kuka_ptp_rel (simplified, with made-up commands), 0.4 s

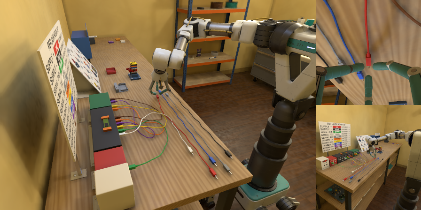R joints 94 60 -106 115 72 -104 99, 504 -435 42, -12 -49 -87, 74 -62 25, 19, tips 0 -16 200, 14 8 200, -14 8 200. Torso joints 316. Base. Camera 836 505 567, -28 -80 -53, -94 33 0

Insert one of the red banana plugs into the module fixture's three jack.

PTP_REL {A1 -0.10, A2 -0.12, A3 0.04, A4 -0.22, A5 -0.05, A6 0.06, A7 -0.08}
GRIP(19.5)
